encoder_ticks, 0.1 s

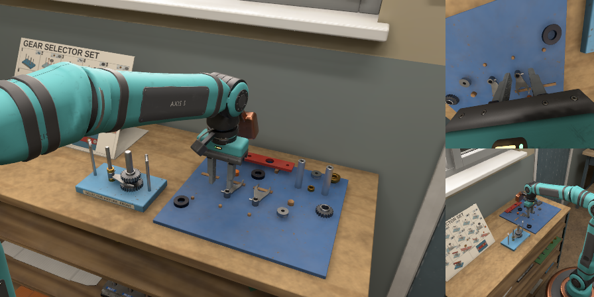R joints 30 -3 110 0 72 -11, 544 -272 70, 1 0 -100, 32 95 1, 36. Base. Camera -205 -327 619, 85 6 -52, 9 -100 3
2384,2015,3303,2053,2871,1924,36,0,0,2048

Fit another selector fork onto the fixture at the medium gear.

2387,2037,3292,2049,2857,1908,36,0,0,2048
